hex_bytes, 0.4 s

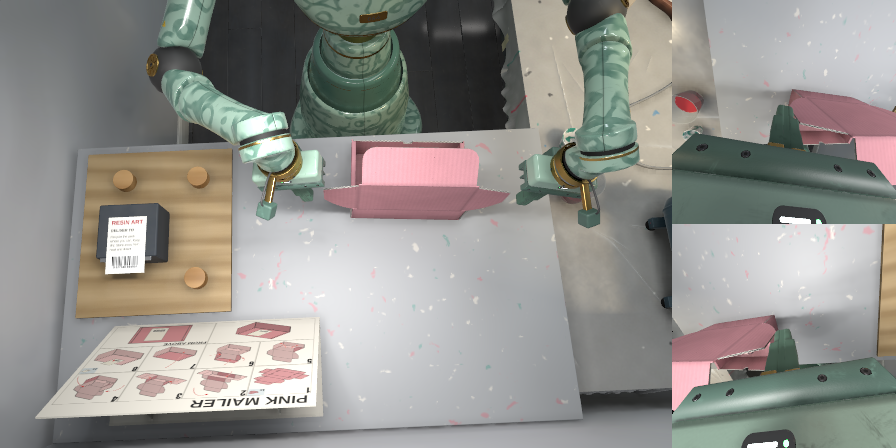R -63 897 290, 24 97 -10, -97 24 0, 0. L 328 897 281, -24 97 -7, -97 -24 5, 0. Base. Camera 1086, -1 97 25, 100 1 0

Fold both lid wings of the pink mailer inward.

78E7328707FA7C980BFFF7878888608087E57BFFFF800800800
